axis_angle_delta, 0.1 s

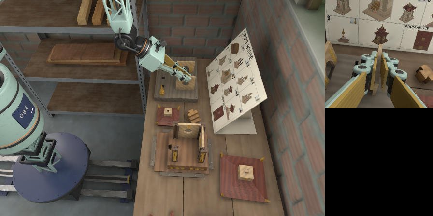R 860 205 124, 76 0 -65, 0 -100 0, 7. Camera 812 -578 941, -5 59 -81, 100 6 -2

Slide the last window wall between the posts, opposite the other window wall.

position: 0.0 -0.3 2.2; rotation: 0.22 0.97 -0.11 0.1; gripper: 0.0
